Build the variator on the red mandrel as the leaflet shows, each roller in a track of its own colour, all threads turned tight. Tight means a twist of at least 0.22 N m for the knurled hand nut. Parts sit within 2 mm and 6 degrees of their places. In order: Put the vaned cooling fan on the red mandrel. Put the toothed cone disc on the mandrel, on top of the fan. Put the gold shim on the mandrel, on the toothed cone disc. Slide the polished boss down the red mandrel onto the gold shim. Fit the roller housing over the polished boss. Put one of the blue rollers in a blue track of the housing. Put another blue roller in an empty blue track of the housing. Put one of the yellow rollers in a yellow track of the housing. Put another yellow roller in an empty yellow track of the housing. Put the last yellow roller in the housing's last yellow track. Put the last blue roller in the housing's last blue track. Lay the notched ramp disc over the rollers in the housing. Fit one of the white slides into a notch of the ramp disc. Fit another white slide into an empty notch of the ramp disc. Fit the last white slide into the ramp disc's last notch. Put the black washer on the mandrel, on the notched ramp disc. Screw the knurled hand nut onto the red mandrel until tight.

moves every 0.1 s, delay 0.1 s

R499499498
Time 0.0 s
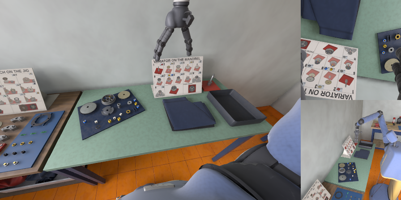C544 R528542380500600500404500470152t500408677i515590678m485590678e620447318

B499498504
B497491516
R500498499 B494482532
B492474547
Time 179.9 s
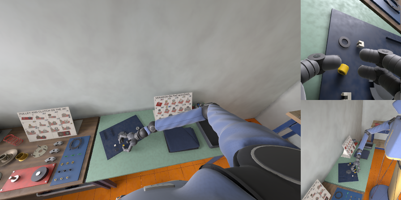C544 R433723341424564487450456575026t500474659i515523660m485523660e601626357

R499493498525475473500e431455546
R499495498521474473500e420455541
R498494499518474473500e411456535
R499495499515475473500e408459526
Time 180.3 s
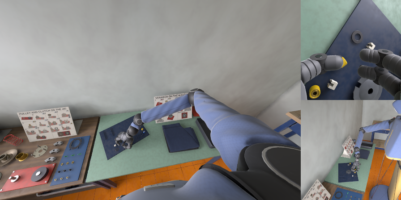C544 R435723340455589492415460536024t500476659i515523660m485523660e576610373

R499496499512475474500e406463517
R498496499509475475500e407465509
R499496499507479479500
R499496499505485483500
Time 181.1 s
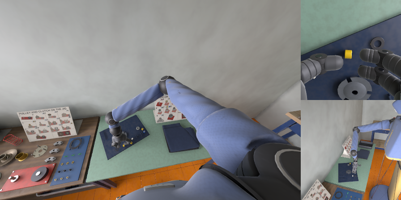C544 R437721340499600500401499487024t500476659i515523660m485523660e527590380

R501508497500501499500
R503516496500502500500
R503519496500502500500
R502515498
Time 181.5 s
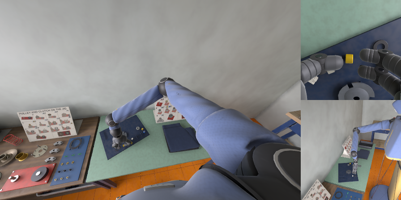C544 R438726340500600500401500489024t500476659i515523660m485523660e526592380

R500508498
R499502499
R499499499
hold
hold
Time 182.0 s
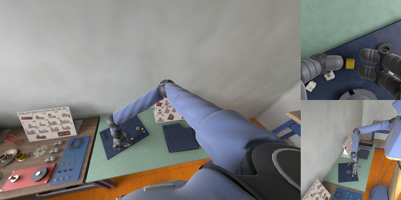C544 R438729339500600500401500489024t500476659i515523660m485523660e526595378

hold
Rt500504500i500495500m500495500
hold
Ri500495500m500495500
Rt500503500i500495500m500495500
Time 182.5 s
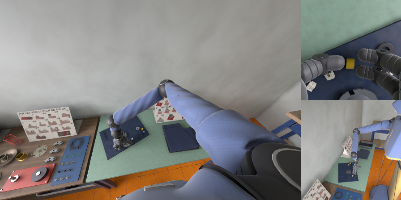C544 R438729339500600500401500489017t500479659i515519660m485519660e526595379

Rt500503500i500495500m500495500
Rt500503500i500495500m500495500
Rt500504500i500495500m500495500
Rt500504500i500495500m500498500
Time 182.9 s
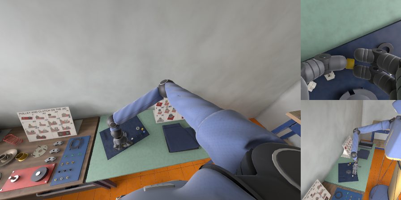C544 R438729339500600500401500489009t500482659i515513660m485514660e526595379

Rt500499500i500495500m500500499
Rt500500499i500498500m500499499
Rt500502498i500500499m500497498
Rt500505498i500499499m500496499
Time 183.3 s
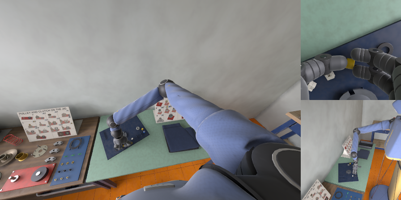C544 R438729339500600500401500489006t500483659i515509660m485514660e526595379

R499497499t500504498
R499493499i500499499
R500489499t500503498i500499499m500495498e500491503
R500486499t500503499
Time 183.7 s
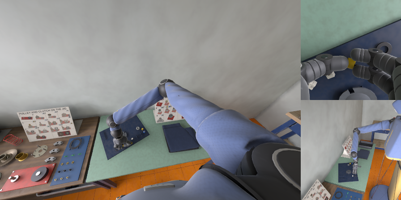C544 R438728339500600500401500489004t500485658i515508659m485514661e526595379

R499488499
hold
hold
hold
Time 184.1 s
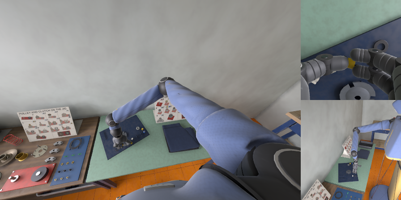C544 R438724339500600500401500489004t500485658i515508658m485513661e526592380

R505491501
R513484504499499500500
R527482511499498500500
R540484516499497500500
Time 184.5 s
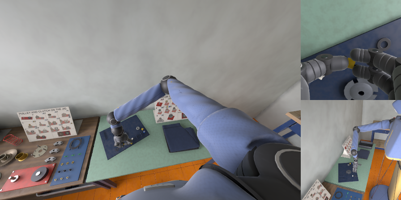C544 R442720341500600499401500488004t500485659i515508658m485513661e530590381

R547485518499496500500e551481510
R550484519498496500500e554480508
R549484520498496500500m500494497e556479506
R551484520498496500500e559480503
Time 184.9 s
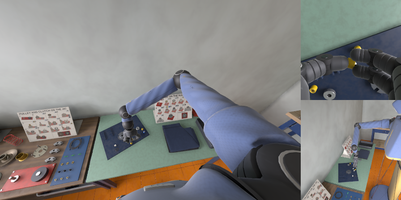C544 R461714349499600498401499483004t500485659i515508658m485513661e549582385

R550483520498496500500e557480500
R550484519498496499500e554482497
R551484520498496499500e556480495
R550484519498496500500e556480492
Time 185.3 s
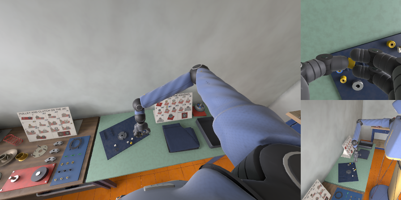C544 R482708358499600495403498477004t500485659i515508658m485513661e573574385

R551485520499497500500e557481489
R550486518498496500500e555484486
R551487518498496500500e552484484
R552488518498496500500
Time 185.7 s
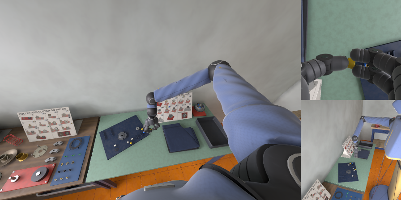C544 R503702366498600493404496471004t500485659i515508658m485513661e596566381

R553490516499496500500
R554491516499496500500e549489477
R553492514498496500500e544489477
R554493514498497500500e542488476
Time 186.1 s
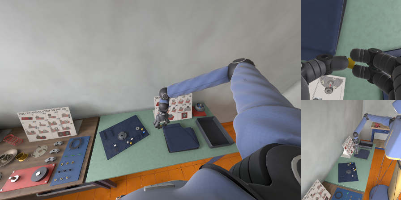C544 R525699374498600491406495466004t500485659i515508658m485513661e617560372

R554495513499497500500
R555496513499496500500
R555497512499496500500
R554497512499496500500e534494473
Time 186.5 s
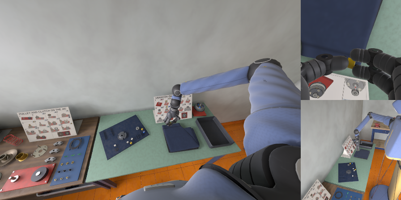C544 R548697380497599489408493461004t500485659i515508658m485513661e636556361

R555497511498496499500e530493474
R554497511498496500500e527495476
R554498512499496500500e526496475
R555499512499496500500e525498474
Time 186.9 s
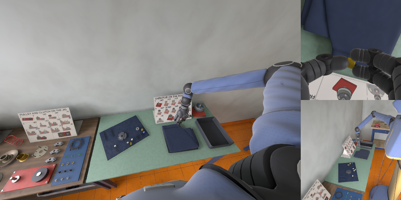C544 R571697385497599486411491456004t500485659i515508658m485513661e649553350

R555495512499497500500
R555497512499497500500
R555497513499496500500
R553497515499496500500
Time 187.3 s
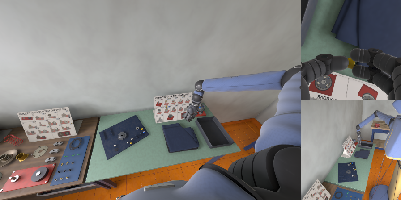C544 R594696391497599484413489452004t500485659i515508658m485513661e659552340

R551497520499496500500e507505492
R550497524498496500500e501505498
R546498529498496500500
R544499534499496500500t500503499m500493496
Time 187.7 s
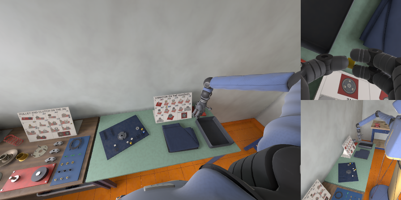C544 R615696400496598481416487447004t500485659i515508658m485513661e663553335

R540499539499495500500
R536499542499495500500
R531499546499496500500e466505536
R528499548500496499500e460507542
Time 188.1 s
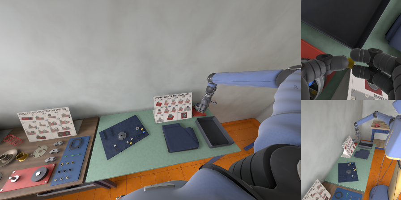C544 R632696417496598478420484442004t500484659i515508658m485513661e657554342

R523498547500496499500e455511541
R520498542500497499500
R515500532500497499500
R510498523
